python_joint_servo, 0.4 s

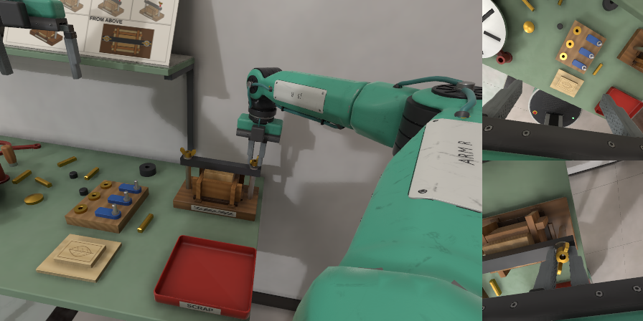R joints 98 49 -103 74 -83 84 46, 695 -411 163, 0 0 -100, -37 -93 0, 17. L joints 115 13 -100 64 114 -97 51, 684 46 373, 0 0 -100, 0 -100 0, 110. Torso joints 593. Camera 119 -240 503, 84 -19 -50, -17 -98 10
right.servo_j([1.715, 0.862, -1.803, 1.299, -1.455, 1.472, 0.796])
right.gripper.move(0.017)
left.servo_j([2.004, 0.223, -1.750, 1.118, 1.981, -1.685, 0.883])
left.gripper.move(0.110)
torso.move(0.593)

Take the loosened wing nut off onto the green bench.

right.servo_j([1.694, 0.863, -1.768, 1.302, -1.473, 1.497, -0.083])
right.gripper.move(0.000)
left.servo_j([2.003, 0.226, -1.751, 1.124, 1.981, -1.682, 0.885])
torso.move(0.594)
